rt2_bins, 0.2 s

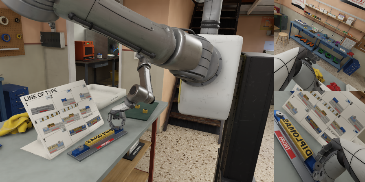R 471 -129 45, 0 -1 -100, 100 10 0, 30, tips 15 28 134, 26 73 136, 7 74 135, -11 44 71. L 582 101 588, 43 -70 -57, -80 -59 11, 104, tips 9 10 133, 25 -112 135, 6 -113 135, -11 -113 131. Base. Camera 59 791 542, 30 -91 -27, -94 -33 4

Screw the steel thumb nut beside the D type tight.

0 128 127 128 129 127 209 182 128 128 128 128 128 128 128 128 128 128 128 128 128 128 128 128 128 128 0 128 128 128 128 128 128 128 128 128 128 128 128 128 128 128
